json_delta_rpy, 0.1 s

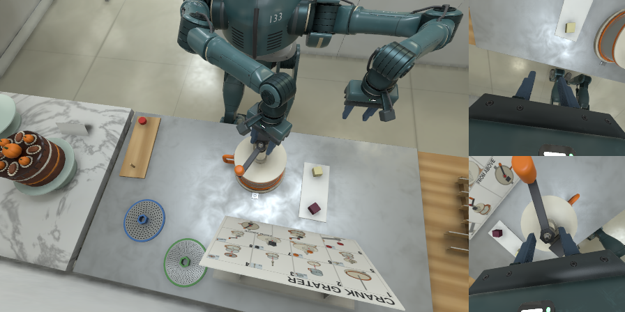R 531 79 1003, 18 -11 -98, -50 -86 1, 46. L 405 330 1020, -1 0 -100, 2 -100 -1, 44. Base. Camera 839 103 1648, -37 -14 -92, -19 98 -7

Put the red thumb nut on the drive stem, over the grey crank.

{"right": {"position": {"x": -1.1, "y": 0.3, "z": 5.9}}}
